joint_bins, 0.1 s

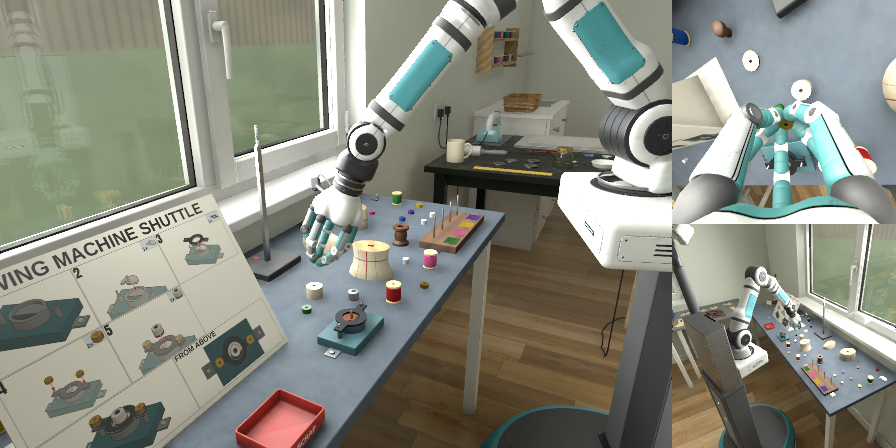R joints -10 31 109 2 17 -163, 653 110 107, 38 8 -92, -92 16 -37, 13, tips 0 -13 146, 13 -6 146, 10 14 147, -11 8 147, -11 -5 146. Torso joints 637. Base. Camera 432 965 506, 20 -92 -35, -98 -20 -3

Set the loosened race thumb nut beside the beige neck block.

134 135 114 129 145 124 0 128 128 128 128 128 128 128 128 128 128 128 128 128 128 128 128 128 128 128
